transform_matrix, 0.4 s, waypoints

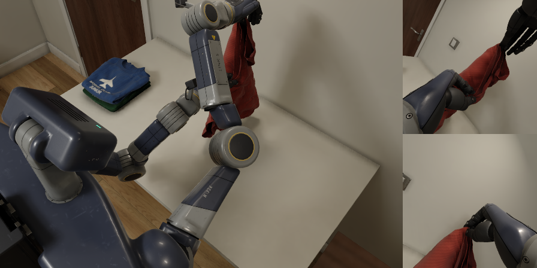R 680 100 1323, 56 4 -83, 82 7 56, 0, tips 15 40 126, 22 52 126, 5 52 126, -13 47 122, -27 49 109. L 605 66 1166, 86 -47 -21, -50 -86 -13, 0, tips 15 -38 125, 22 -50 126, 7 -49 126, -13 -47 122, -27 -49 109. Base. Camera -44 -444 1897, 46 45 -77, 70 -71 0
right matrix: -0.079 0.825 0.560 0.680 0.997 0.068 0.041 0.100 -0.004 0.561 -0.828 1.323; gripper: 0.000; thumb: 0.015 0.040 0.126; index: 0.022 0.052 0.126; middle: 0.005 0.052 0.126; ring: -0.013 0.047 0.122; little: -0.027 0.049 0.109
left matrix: 0.118 -0.501 0.857 0.605 -0.218 -0.855 -0.470 0.066 0.969 -0.132 -0.210 1.166; gripper: 0.000; thumb: 0.015 -0.038 0.125; index: 0.022 -0.050 0.126; middle: 0.007 -0.049 0.126; ring: -0.013 -0.047 0.122; little: -0.027 -0.049 0.109
base: 0.000 0.000 0.000

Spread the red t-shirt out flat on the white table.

right matrix: -0.079 0.825 0.560 0.680 0.997 0.068 0.041 0.098 -0.004 0.561 -0.828 1.321; thumb: 0.020 0.080 0.105; index: 0.018 0.029 0.115; middle: 0.005 0.041 0.120; little: -0.027 0.050 0.109
left matrix: 0.102 -0.514 0.852 0.603 -0.267 -0.839 -0.474 0.073 0.958 -0.179 -0.223 1.169; thumb: 0.020 -0.075 0.106; index: 0.019 -0.030 0.116; middle: 0.005 -0.037 0.119; ring: -0.013 -0.048 0.122; little: -0.028 -0.050 0.109
